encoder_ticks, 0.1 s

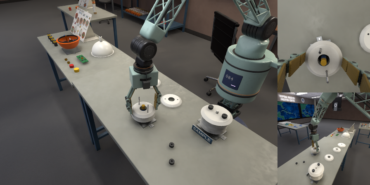R joints 6 48 96 0 37 107, 850 -82 78, -1 0 -100, -92 38 1, 124. Torso joints 157. Camera 1276 478 729, -46 -64 -61, -81 58 -1
2113,2591,3140,2047,2465,3265,124,157

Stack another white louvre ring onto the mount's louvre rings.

2112,2593,3144,2047,2455,3265,120,157
